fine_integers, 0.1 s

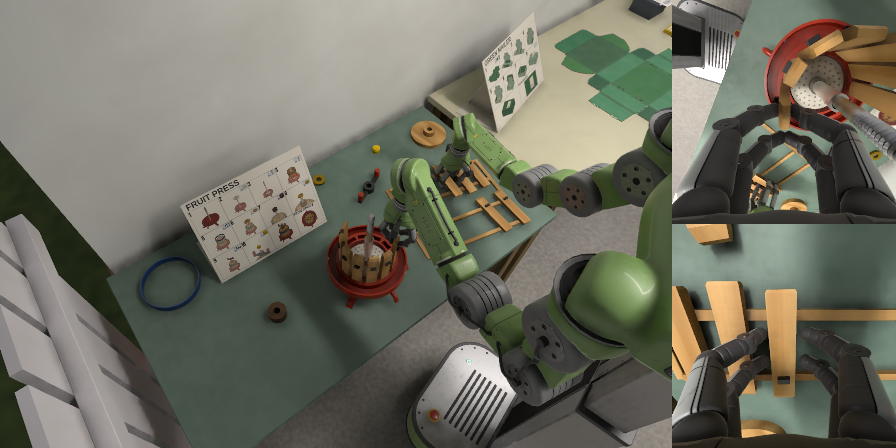R 538 -414 -14, 0 1 -100, 44 90 1, 37, tips 19 -26 147, 18 26 147, -18 26 146, -18 -26 147. L 489 7 184, 0 0 -100, 96 28 0, 6, tips 19 11 146, 18 -11 146, -18 -4 146, -18 6 146. Base. Camera 201 627 1220, 36 -43 -83, -77 -63 0
53845,-41446,-1412,-7050,-30595,-92,3663,1871,-2640,14665,1842,2623,14696,-1842,2627,14646,-1842,-2603,14680,48864,699,18380,-18883,-25093,75,623,1864,1118,14558,1842,-1105,14571,-1842,-374,14580,-1842,630,14576,0,0,0

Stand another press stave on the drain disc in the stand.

53835,-41429,-1750,-7054,-30617,-92,3649,1871,-2580,14656,1842,2555,14687,-1842,2589,14636,-1842,-2548,14671,48818,688,17673,-18894,-25098,64,0,1860,-523,13772,1842,1134,13424,-1842,2098,13106,-1842,-1746,13203,-5,0,-1
